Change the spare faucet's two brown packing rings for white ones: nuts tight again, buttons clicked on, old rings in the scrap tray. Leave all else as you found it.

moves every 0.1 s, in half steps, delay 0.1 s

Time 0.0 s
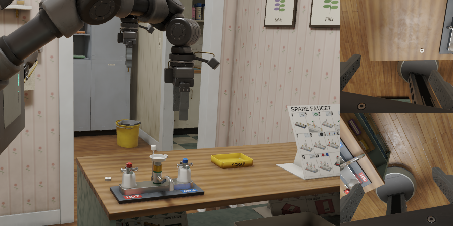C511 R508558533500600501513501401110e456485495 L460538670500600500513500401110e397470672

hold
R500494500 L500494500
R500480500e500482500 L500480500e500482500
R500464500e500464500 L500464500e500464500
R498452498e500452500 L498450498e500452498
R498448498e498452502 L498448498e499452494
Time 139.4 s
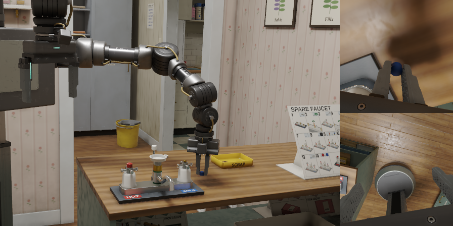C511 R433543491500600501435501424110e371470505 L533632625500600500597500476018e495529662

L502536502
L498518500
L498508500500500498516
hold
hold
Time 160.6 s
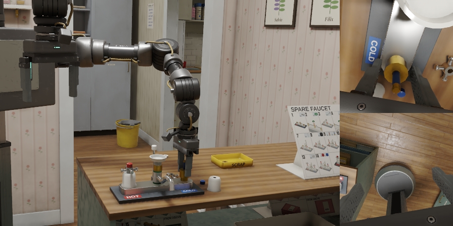C511 R433543492500600501435501424110e371470505 L516625609499600500469500595046e496524657

L500500500500608498500
L498500500500610500500e499496496
L500498500500610500500e500502502
L500500500500608500500
L500500500500608500500e500504500
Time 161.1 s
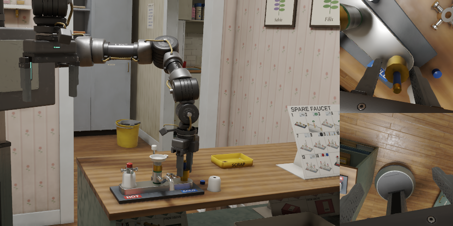C511 R433543492500600501435501424110e371470505 L516625609500600500563500577046e496522656

L500498500500610500500
L500500500500608500500e500504500
L500498500500608500500
L498500500500608500500e500504502
L498500500500610498500
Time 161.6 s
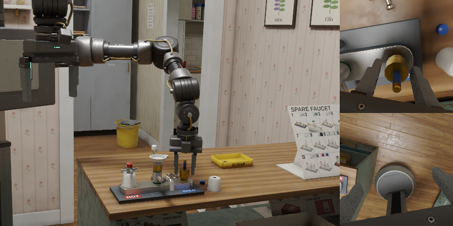C511 R433543492500600501435501424110e371470505 L516625609500600500599500489046e496522656

L500500500500602500500
L500498500500568500500
L500500500500530500477
hold
L500500500500502500500
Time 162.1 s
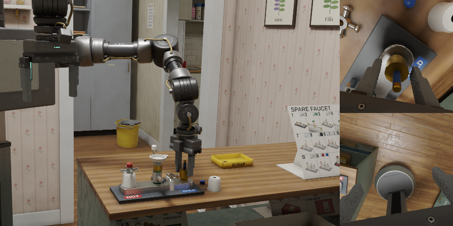C511 R433543492500600501435501424110e371470505 L516625609500600500569500428046e496521655

hold
hold
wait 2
L500500500500456500500
L500498500500412500500
L500498500500392500500
